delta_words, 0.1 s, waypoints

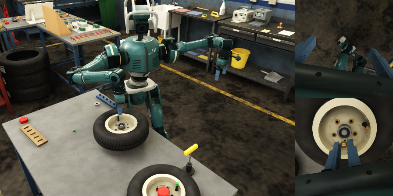R -141 721 1026, -1 100 -1, -24 0 97, 15. L 482 677 1381, 0 100 0, -61 0 -79, 110. Base. Camera 922, 0 53 85, 100 -1 0

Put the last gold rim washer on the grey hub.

R right 31 down 21 away 2 ccw 4 close 1 L right 0 tipaway 0 B500500500
